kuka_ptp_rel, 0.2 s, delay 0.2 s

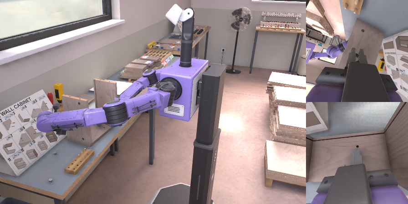R joints 71 -6 81 76 -124 -90 118, 531 151 836, 68 6 -73, 8 -100 0, 0. L joints 101 74 62 69 121 103 -124, 495 415 956, 2 -81 -58, 97 16 -19, 13. Torso joints 739. Base. Camera -360 1352 1663, 37 -83 -42, -91 -41 1

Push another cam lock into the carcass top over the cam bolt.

R: PTP_REL {A1 0.00, A2 0.01, A3 0.00, A4 0.05, A5 0.00, A6 -0.05, A7 0.05}
L: PTP_REL {A1 -6.09, A2 -3.97, A3 0.26, A4 -5.12, A5 3.91, A6 -0.49, A7 -6.82}
L: GRIP(0.4)
